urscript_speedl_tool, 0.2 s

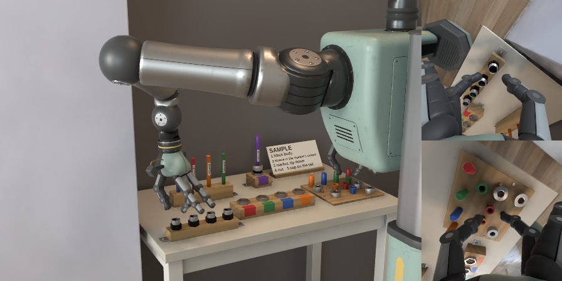R 416 579 1705, 7 100 -5, 81 -9 -58, 32, tips 0 -25 145, 23 103 129, 0 24 146, -23 103 129. L -100 557 1385, 6 100 -5, -81 8 58, 37, tips 0 28 145, 23 -100 131, 0 -26 147, -23 -100 131. Base. Camera 647, 0 27 96, 100 2 0

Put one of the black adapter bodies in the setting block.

speedl(in_tool([0.000, -0.010, 0.090, 0.00, 0.00, 0.00]), a=5) # right
rq_move(190) # right
set_thumb([0.000, 0.000, 0.000]) # right
set_index([0.000, 0.000, 0.000]) # right
set_middle([0.000, 0.000, 0.000]) # right
set_ring([0.000, 0.000, 0.000]) # right
speedl(in_tool([0.003, 0.010, 0.097, 0.00, 0.00, 0.00]), a=5) # left
rq_move(181) # left
set_thumb([0.000, 0.000, 0.000]) # left
set_index([0.000, 0.000, 0.000]) # left
set_middle([0.000, 0.000, 0.000]) # left
set_ring([0.000, 0.000, 0.000]) # left
set_base([0.000, 0.000, 0.00])
